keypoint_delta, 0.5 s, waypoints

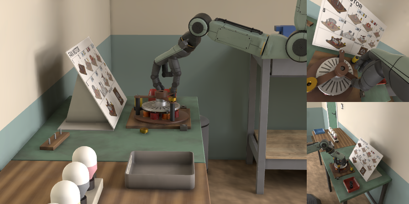R 46 403 1806, 0 100 0, -84 0 54, 34, tips 20 29 149, 31 82 150, 8 83 150, -14 48 79. Base. Camera 511, 0 25 97, 100 1 0

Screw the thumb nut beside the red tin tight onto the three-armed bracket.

R524500514499501510499501491t500500500i500500500m500500500r500501500 B500500500
